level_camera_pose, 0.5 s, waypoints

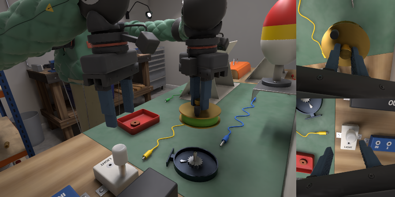R -66 140 306, 1 100 0, -40 1 -92, 55. L 116 161 384, 0 100 1, 41 1 -91, 23. Base. Camera 1174, -3 34 94, 100 8 0
R483535326501600500460501408055 L529540346500600501541501409023 B500500500

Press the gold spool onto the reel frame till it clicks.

R484535326500600500460501408055 L524557338500600500541500409000 B500500499
